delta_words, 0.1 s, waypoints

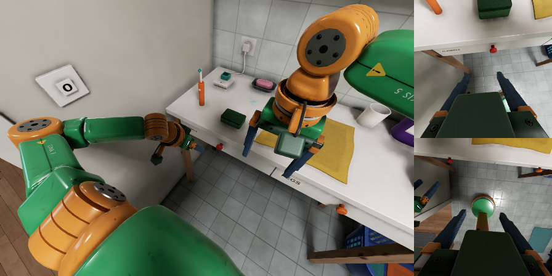R 126 288 170, 0 100 0, 84 0 -55, 80. L -50 463 341, 30 86 41, 82 -1 -57, 66. Camera 1342, 0 78 63, 100 0 0

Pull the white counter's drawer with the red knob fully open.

R right 1 down 1 tipaway 0 L right 20 down 17 away 8 tipaway 2 tipright 1
